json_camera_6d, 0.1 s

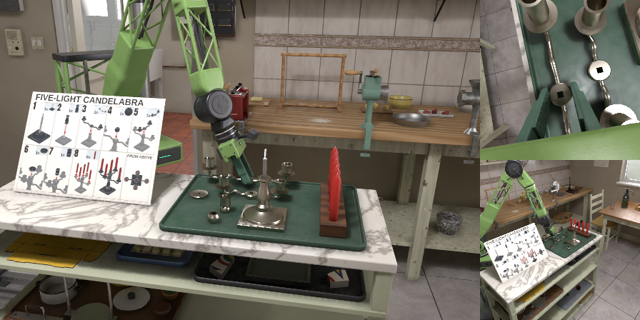R 27 60 1255, 43 87 23, -18 34 -93, 36. Base. Camera 511, 1 -94 -34
{"arm": {"position": [0.027, 0.060, 1.255], "rotation": [0.886, -0.355, -0.299, -0.178, 0.335, -0.925], "gripper": 0.036}, "base": [0.000, 0.000, 0.000]}

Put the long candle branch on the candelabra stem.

{"arm": {"position": [0.028, 0.032, 1.238], "rotation": [0.885, -0.356, -0.300, -0.179, 0.334, -0.925], "gripper": 0.029}, "base": [0.000, 0.000, 0.000]}
